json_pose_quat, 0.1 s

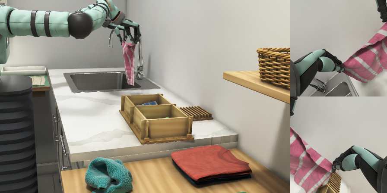R 614 -77 300, 25 0 -97, 97 2 25, 0, tips 14 34 106, 19 44 106, 4 40 106. L 611 115 272, 19 -17 -97, -98 2 -20, 0, tips 14 -37 105, 19 -46 106, 4 -39 105. Base. Camera 167 -1450 443, 33 90 -27, 94 -34 3
{"right": {"position": [0.614, -0.077, 0.300], "rotation": [0.091, 0.696, 0.707, 0.089], "gripper": 0.000, "thumb": [0.014, 0.034, 0.106], "index": [0.019, 0.044, 0.106], "middle": [0.004, 0.040, 0.106]}, "left": {"position": [0.611, 0.115, 0.272], "rotation": [0.010, -0.687, 0.715, -0.127], "gripper": 0.000, "thumb": [0.014, -0.037, 0.105], "index": [0.019, -0.046, 0.106], "middle": [0.004, -0.039, 0.105]}, "base": [0.000, 0.000, 0.000]}

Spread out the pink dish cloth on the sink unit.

{"right": {"position": [0.621, -0.077, 0.293], "rotation": [0.092, 0.702, 0.700, 0.094], "thumb": [0.013, 0.048, 0.101], "index": [0.017, 0.035, 0.103], "middle": [0.004, 0.035, 0.103]}, "left": {"position": [0.621, 0.117, 0.283], "rotation": [0.062, -0.695, 0.709, -0.105], "thumb": [0.014, -0.051, 0.100], "index": [0.017, -0.035, 0.102], "middle": [0.004, -0.037, 0.104]}}
